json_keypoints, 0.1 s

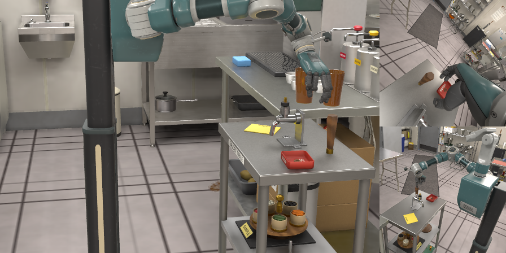R 591 -85 180, -1 0 -100, 38 -93 0, 56, tips 15 11 124, 24 82 126, 6 82 125, -10 40 66, -22 39 59. Base. Camera 115 -1923 652, 4 95 -30, 100 -4 1
{"arm": {"points": [592.3, -84.4, 299.7, 576.9, -50.0, 179.7, 605.2, -120.0, 179.7], "thumb": [14.9, 11.3, 123.9], "index": [24.3, 81.7, 125.7], "middle": [6.3, 82.2, 125.1], "ring": [-10.1, 39.8, 66.2], "little": [-21.5, 39.3, 59.4]}, "base": [0.0, 0.0, 0.000]}

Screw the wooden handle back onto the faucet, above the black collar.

{"arm": {"points": [615.8, -103.5, 297.0, 585.7, -80.4, 177.1, 644.0, -128.4, 177.0], "thumb": [15.0, 11.5, 124.0], "index": [24.3, 81.6, 125.8], "middle": [5.8, 82.5, 125.0], "ring": [-10.1, 39.8, 66.3], "little": [-21.4, 39.4, 59.4]}, "base": [-0.1, -0.1, 0.000]}
